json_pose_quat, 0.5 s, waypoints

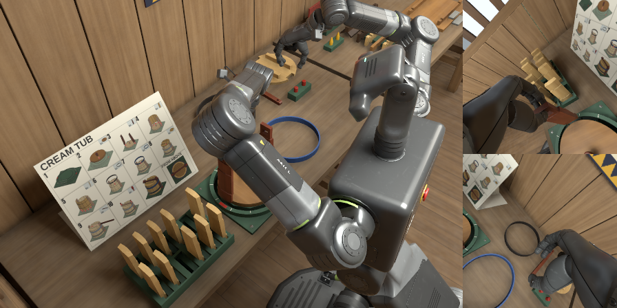R 401 -331 302, 0 0 -100, 99 16 0, 40, tips 15 20 124, 24 74 126, 6 74 125, -10 40 66, -22 39 59. L 406 46 252, 0 4 -100, -17 -98 -4, 6, tips 15 -38 123, 24 -59 125, 7 -59 125, -10 -42 56, -22 -42 51. Base. Camera -66 707 1146, 38 -55 -74, -85 -53 -4
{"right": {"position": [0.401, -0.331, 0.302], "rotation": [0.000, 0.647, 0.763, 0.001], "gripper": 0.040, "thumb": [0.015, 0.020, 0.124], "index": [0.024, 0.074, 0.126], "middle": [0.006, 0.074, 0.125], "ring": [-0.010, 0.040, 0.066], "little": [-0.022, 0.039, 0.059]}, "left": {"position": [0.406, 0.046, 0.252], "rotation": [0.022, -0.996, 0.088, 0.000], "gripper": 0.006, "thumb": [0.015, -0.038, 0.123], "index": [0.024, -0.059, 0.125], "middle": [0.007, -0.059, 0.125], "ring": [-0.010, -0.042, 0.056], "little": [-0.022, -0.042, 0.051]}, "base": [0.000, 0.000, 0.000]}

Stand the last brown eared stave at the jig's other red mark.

{"right": {"thumb": [0.015, 0.019, 0.124], "little": [-0.021, 0.039, 0.059]}, "left": {"position": [0.405, 0.042, 0.234], "rotation": [0.030, -0.995, 0.097, -0.005], "gripper": 0.000, "thumb": [0.016, -0.055, 0.116], "index": [0.022, -0.050, 0.122], "middle": [0.006, -0.050, 0.120], "little": [-0.021, -0.041, 0.052]}}
